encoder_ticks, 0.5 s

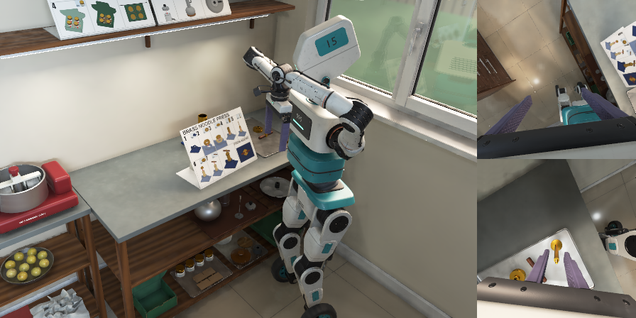R joints 132 54 79 125 -98 -57 16, -80 -528 121, 0 0 -100, 25 97 0, 38. L joints 151 38 -111 104 140 -99 61, 333 167 452, 0 0 -100, 0 -100 0, 128. Torso joints 401. Base. Camera 956 1436 1222, -30 -80 -52, -94 33 5
3548,2659,2948,3466,939,1397,2230,38,3768,2481,791,3227,3636,916,2741,128,401,0,0,2048

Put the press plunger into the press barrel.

3548,2658,2949,3466,940,1398,2230,0,3768,2481,791,3227,3636,916,2742,128,401,0,0,2048
